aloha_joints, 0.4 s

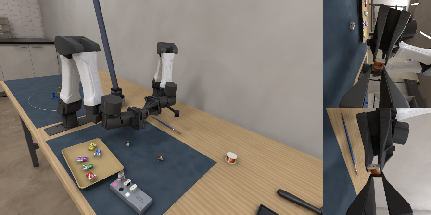R joints 7 15 152 -67 23 69, 337 -91 100, 27 96 -7, -17 12 98, 18. L joints 38 27 141 -68 26 -106, 317 -77 96, -23 -97 -7, -15 -4 99, 21. Camera 813 -586 439, -57 71 -41, 76 65 8
[0.672, 0.472, 2.455, -1.195, 0.447, -1.851, 0.28, 0.126, 0.269, 2.647, -1.162, 0.401, 1.208, 0.24]

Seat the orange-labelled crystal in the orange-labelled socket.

[0.670, 0.473, 2.455, -1.198, 0.444, -1.849, 0.15, 0.129, 0.232, 2.654, -1.098, 0.425, 1.178, 0.10]
